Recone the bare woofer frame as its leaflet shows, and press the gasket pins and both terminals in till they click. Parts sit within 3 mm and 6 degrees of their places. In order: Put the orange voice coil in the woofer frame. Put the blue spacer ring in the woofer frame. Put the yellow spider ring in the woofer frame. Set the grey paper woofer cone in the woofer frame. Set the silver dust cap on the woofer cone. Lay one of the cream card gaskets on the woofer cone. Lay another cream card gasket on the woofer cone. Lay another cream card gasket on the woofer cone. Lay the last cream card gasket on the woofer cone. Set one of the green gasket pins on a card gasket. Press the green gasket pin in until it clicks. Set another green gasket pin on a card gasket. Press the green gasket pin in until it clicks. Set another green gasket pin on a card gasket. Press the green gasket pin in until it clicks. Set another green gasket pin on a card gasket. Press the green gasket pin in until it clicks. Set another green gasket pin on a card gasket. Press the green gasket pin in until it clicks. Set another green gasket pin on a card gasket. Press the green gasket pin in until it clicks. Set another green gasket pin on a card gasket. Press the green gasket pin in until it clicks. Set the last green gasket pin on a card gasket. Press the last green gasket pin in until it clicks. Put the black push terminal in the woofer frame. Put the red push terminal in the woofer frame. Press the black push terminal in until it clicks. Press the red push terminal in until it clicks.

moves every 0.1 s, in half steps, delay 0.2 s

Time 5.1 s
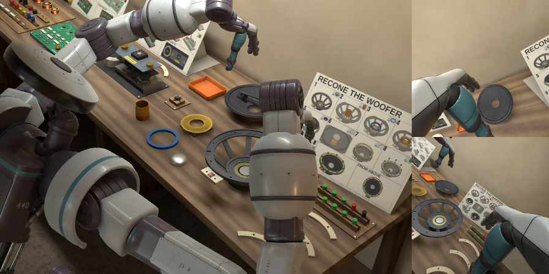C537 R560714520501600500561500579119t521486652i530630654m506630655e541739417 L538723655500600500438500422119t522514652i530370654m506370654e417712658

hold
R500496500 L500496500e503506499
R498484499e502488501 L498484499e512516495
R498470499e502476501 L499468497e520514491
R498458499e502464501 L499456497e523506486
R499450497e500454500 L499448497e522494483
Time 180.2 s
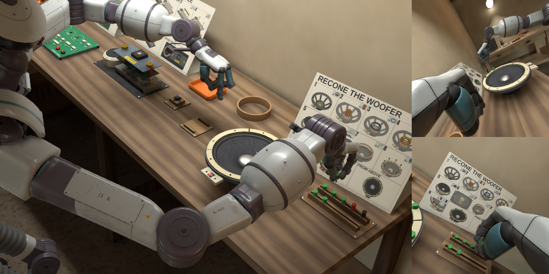C537 R602753545506600505576492565002t522546653i534568655m508569655e496728455 L521751641522594473423534554000t529446600i526441653m508445593e385706711

R428498597500468500500t500508498i499496499m500495498
R424498601500468500500t501509497i499495498
R422500601500468502500t500508498i499496499
R424500601500468502500t500509497i499496498
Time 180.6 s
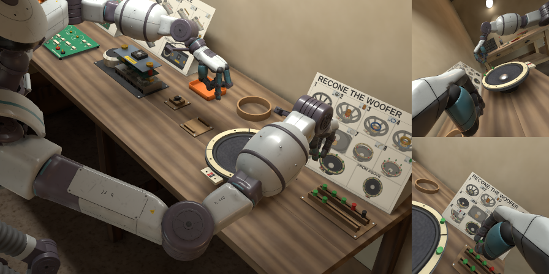C537 R587749566505600506559493580002t521546653i534567655m509569655e498728463 L520752642521594473423533555000t529446600i526441653m508445593e384706711

R424502601500468502500e511504551
R424502601500468502500e511502553
R424500599500468500500e509504558
R433508588500472500500e505510556
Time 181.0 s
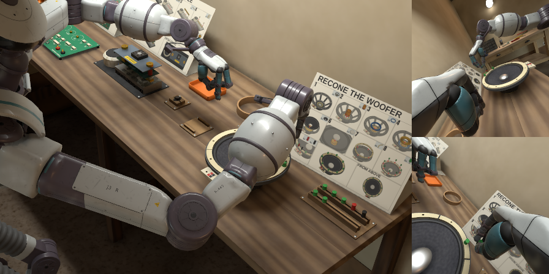C537 R573749585503600506542493591002t521546653i534567655m509569655e499730471 L520752642521594473423533555000t529446600i526441653m508445593e384706712

R446520569500478502500e501514546
R467534544500486502500e498518530
R485536521
R496528504502498500500
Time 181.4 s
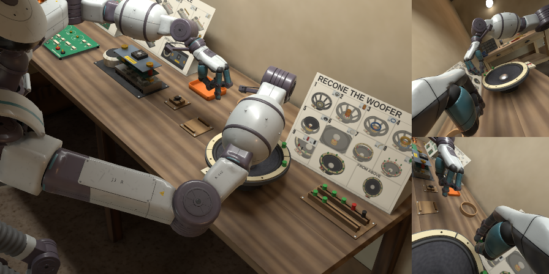C537 R558752605502600506521494598002t521546653i534567654m509569655e501732483 L520752643521594473423533555000t529446600i526441653m508445593e384706712

R500514498
hold
hold
hold
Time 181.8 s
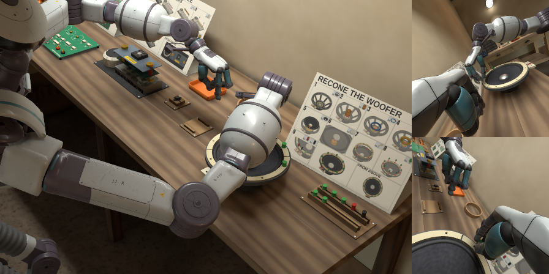C537 R557756606502600507519493598002t521546653i534567654m509569655e500734483 L520752642521594473423533555000t529446600i526441653m508445593e384706712

hold
R500500500
R498502502
R496506502498500498500
R498510502
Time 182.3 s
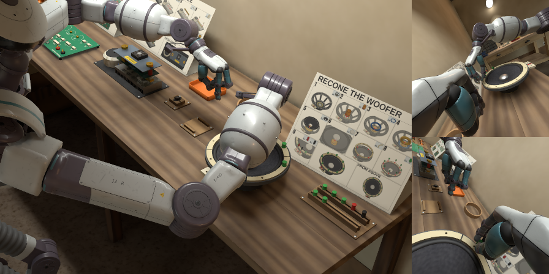C537 R557756606502600507519493598002t521546653i534567654m509569655e500734483 L520752642521594473423533555000t529446600i526441653m508445593e384706712

R500510500
R500512500
R500512500
R500512500
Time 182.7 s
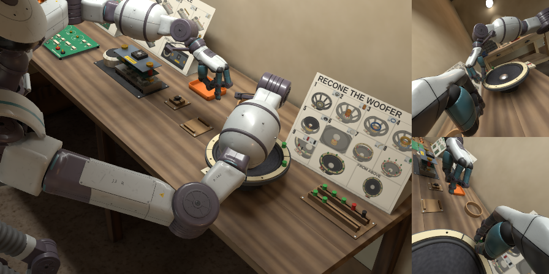C537 R557758606503600506519494598002t521546653i534567654m509569655e500735483 L520752642521594473423533555000t529446600i526441653m508445593e384706712

R500514500
R500516500
R500518500
hold
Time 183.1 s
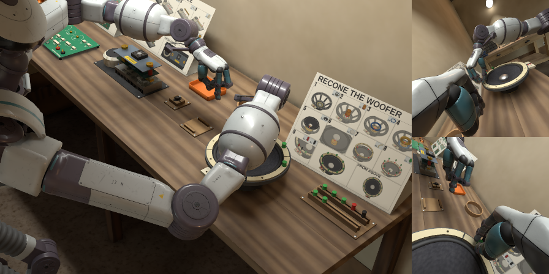C537 R557760606503600506519494598002t521546653i534567654m509569655e499736483 L520752642521594473423533555000t529446600i526441653m508445593e384706712

R500510500
hold
R500508500
Rt500507498i499497499m500496498
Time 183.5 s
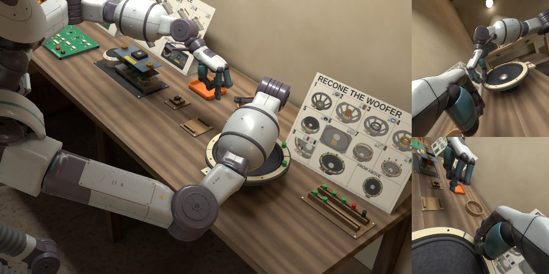C537 R557761606503600506519494598001t521546653i534567654m509569655e499737483 L520752642521594473423533555000t529446600i526441653m508445593e384706712

Rt500502500i500499500m500499500
R500506500t500499500i500501500m500501500
hold
R500502500t500499500i500501500m500501500
R500486500i500501500m500502500
R500468500t500497500i500503500m500504500 L504500498
R500454500t500493500i500509500m500509500 L515500485
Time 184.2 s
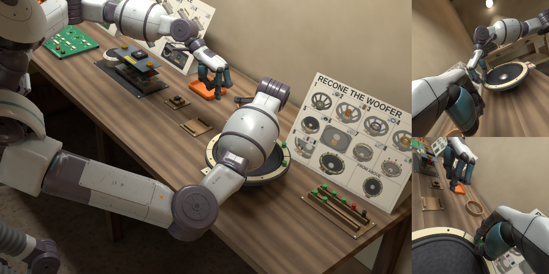C537 R557761606503600506519494598005t521544653i534569655m509570655e499737483 L520752642521594473423533555000t529446600i526441653m508445593e384706712

R504454494500502500500m500507500 L532500470
R523470479500508500500t500497500i500505500m500503500 L553500453
R544490457500514500500e502484474 L571500440e583496473
R564500436500522500500m500499499 L584502429e596490464
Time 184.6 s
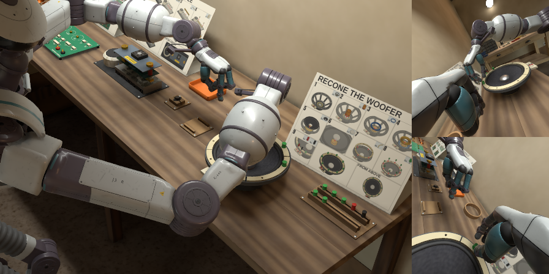C537 R557753606503600506520494598018t521539653i534576655m509578655e500733484 L523752639521594472423533555000t529446600i526441653m508445593e388707710

R579498421502528500500 L588500423
R585498415502530500500 L588500423
R585500415500530500500 L586500425e593498448
R587500415500530500500 L574500435e581494451
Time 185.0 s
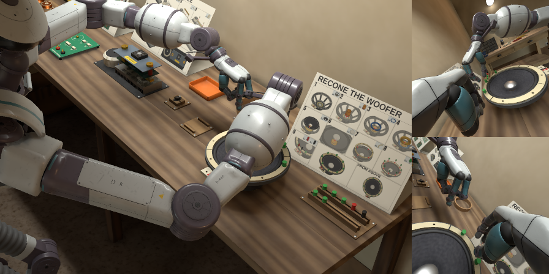C537 R569751594503600506534494594019t521538653i534577655m509577654e500730477 L539752625520594472423532555000t529446600i526441653m508445593e407706703

R589500415500530500500 L561502448e564496458
R587500413500530498500 L538510470
R585500415500532498500 L517516485
R585502417500532498500e501482484 L504518496
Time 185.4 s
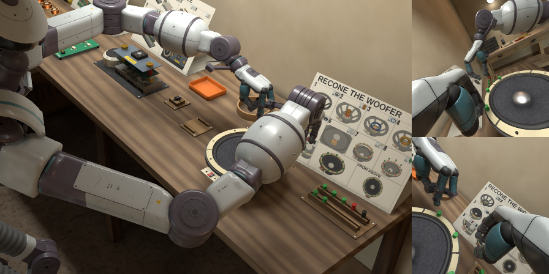C537 R590751573503600505556494583019t521538653i534577655m509577654e500728469 L556753610520594472423532555000t529446600i526441653m508445593e426706691

R581506421500530498500 L500514500
R568520432500526498500 L500512502
R553540449500522498500 L500514500
R534560468 L500516500
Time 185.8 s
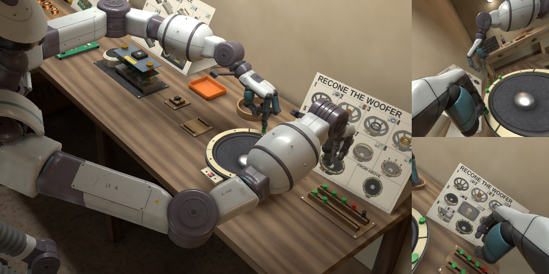C537 R607752555505600505573493568019t521538653i534577655m509577654e500725467 L557756609520594473423533555000t529446600i526441653m508445593e427708691

R519574485 L500516502
R508586496 L500520502
R504590500e490534501 L500524500i500498501
R500580502 L500524500i499498501
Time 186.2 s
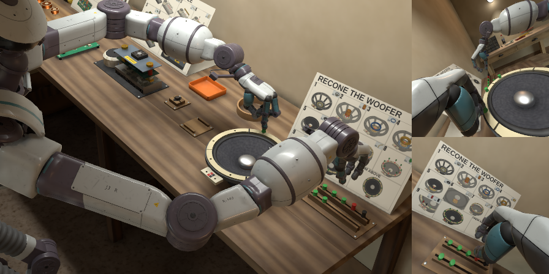C537 R614763549505600505578493563019t521538653i534577655m509577654e499729467 L557757609521594472423533554000t529446600i526441653m508445593e426709691

R502562500
R502546500 Li499500500
R502534500
R500520502 Li500501500
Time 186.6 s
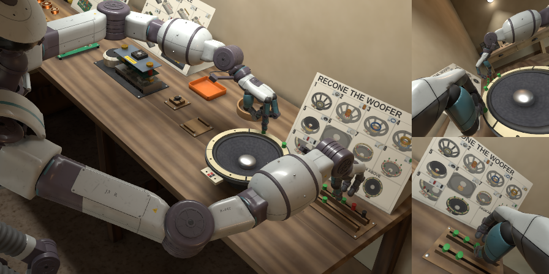C537 R614780549506600504578493563019t521538653i534577655m509577654e497736468 L557759609521594472423534554000t529445600i526440654m508445593e426710691

hold
hold
hold
hold
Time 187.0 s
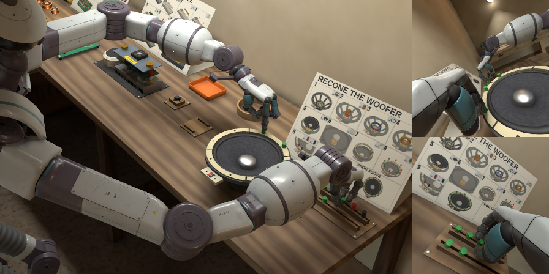C537 R614783549506600504578493563019t521538653i534577655m509577654e496737468 L557759609521594472423534554000t529445600i526440654m508445593e426710691

Li500501500
R502502502
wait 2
R502502502
hold
Rt500502500i500498500m500499500 L500512500
Rt500505500i500495500m500496500 L500492500
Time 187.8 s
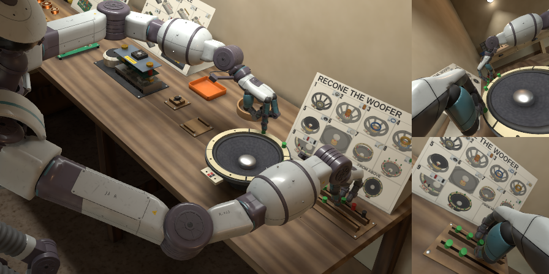C537 R614783549506600504578493563019t521538653i534577655m509577654e497737469 L557759609521594472423534554000t529446600i526440654m508445593e426710691

L498470500e502476502
Rt500505500i500495500m500496500 L490458505
Rt500505500i500495500m500501500 L475460514
Ri500495500 L444478531
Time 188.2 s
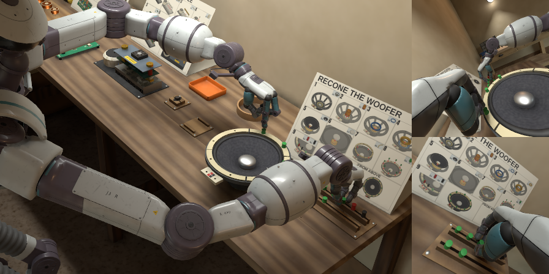C537 R614784549506600504578493563011t521543653i534573655m509575654e497737469 L557755609521594472423533555000t529446600i526440654m508445593e426708691

Rt500505500i499499500 L417492549e421492551
Rt500505500i499499499 L400500562e399496558
R498498500t500503499i499496499m500498500 L392498565e389498557
R500480500t501505498i499494499m500496499 L388500565e385504551
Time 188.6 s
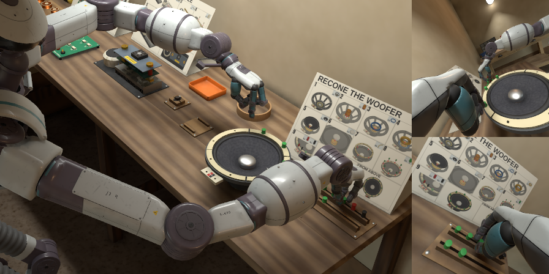C537 R614783549506600504578493563006t521547654i534571655m509576654e497737469 L544751617521594473423533554000t529446600i526440654m508445593e416704698

R500458500t501508497i499492498m500495498 L386500565e378504545
R500432500t501508497i499495498m500495498 L386500567e380498537
R500416500t501509497m500494498 L388500565e376498531
R496396502 L395500560e383498523
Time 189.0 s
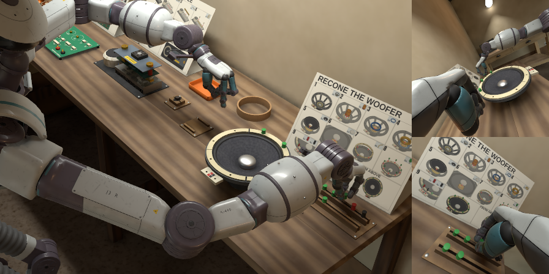C537 R614778549506600504578493563002t521549653i533566654m509575654e497736468 L521751631522594473423533554000t529446600i526440654m508445593e392704709

R488392509 L409500552
R471408522500494502500 L436506536
R452432537500486502500 L461510522
R431464552500478502500e499492488 L485508511
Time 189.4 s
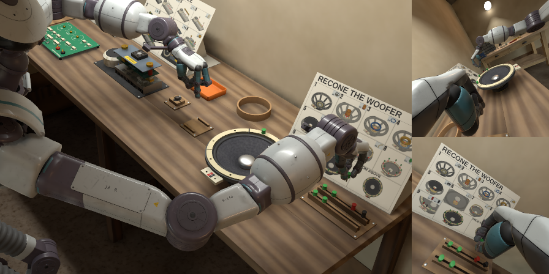C537 R611754551506600505577492564001t522549653i533566654m509575655e499726467 L499751644522594473423533554000t529446600i526440654m508445593e364704715

R412484567500474502500e495504486
R400496574500470502500e496514492
R394500576500470502500e496520500
R393502579500470502500e496518504
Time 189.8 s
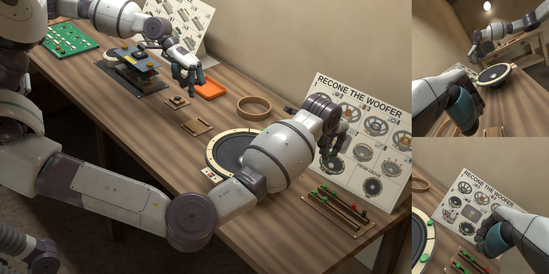C537 R594749565505600505564493576001t522549653i533566654m509575655e499726464 L497752645521594473423533555000t529446600i526440654m508445593e361704715

R393502581500470502500
R394502578500470502500
R394502578500470502500
R394502578500470502500
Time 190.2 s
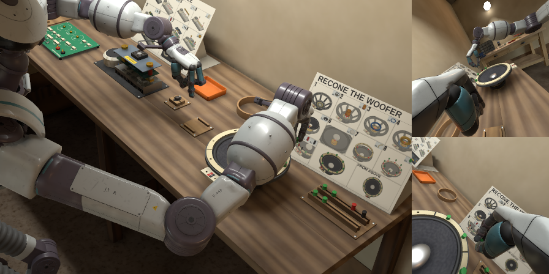C537 R571749581504600506546493588001t522549653i533566654m509575655e498730466 L497752645521594473423533555000t529446600i526440654m508445593e362704715

R395502580500470502500e504510534
R395502580500470502500e504508538
R396502578502470502500t500508497i500498500m499494497e505510542
R414516565500474504500
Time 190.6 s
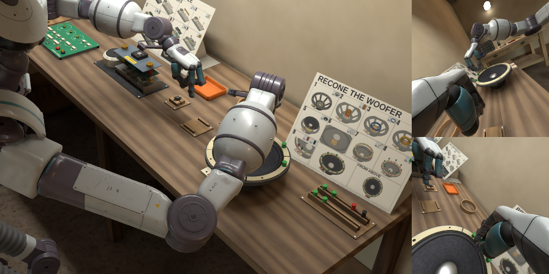C537 R552749596503600506529493595001t522549653i533566654m509575655e499732470 L497752645521594473423533555000t529446600i526440654m508445593e362704715

R435528548500480502500
R464536526
R485536511
R498522502
